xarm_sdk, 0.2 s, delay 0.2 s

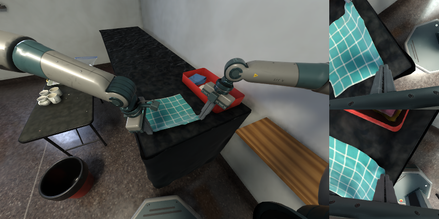R 509 -237 64, -1 26 -97, -83 -54 -14, 1. L 447 29 64, 11 -23 -97, -98 11 -14, 2. Base. Head -6 46. Camera 135 -9 524, 69 -7 -72, -10 -100 0
right.set_servo_cartesian([509.0, -237.2, 64.2, -171.8, 12.7, -55.1])
right.set_gripper_position(10)
left.set_servo_cartesian([447.0, 28.8, 64.3, -171.8, -12.2, -98.2])
left.set_gripper_position(14)
base.move(0.0, 0.0, 0.0)
head.move(-5.7, 45.8)

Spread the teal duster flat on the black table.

right.set_servo_cartesian([483.9, -244.2, 48.8, -173.9, 9.6, -49.5])
right.set_gripper_position(0)
left.set_servo_cartesian([421.5, 24.6, 48.8, -173.6, -9.1, -104.3])
left.set_gripper_position(0)
base.move(0.1, -0.2, 0.0)
